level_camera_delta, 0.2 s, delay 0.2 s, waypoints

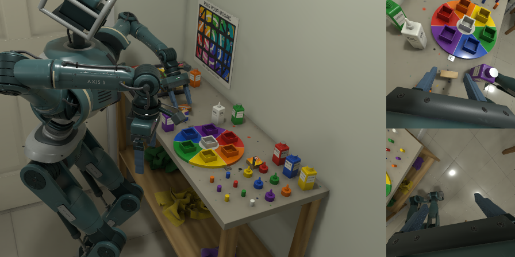R -76 623 856, 0 100 0, -15 0 -99, 110. L 15 840 1536, 35 82 -44, -77 -1 -63, 64. Base. Camera 923, 4 53 85, 100 -7 0

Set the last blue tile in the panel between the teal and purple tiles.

R501500500 L506503495562499552500 B500500500
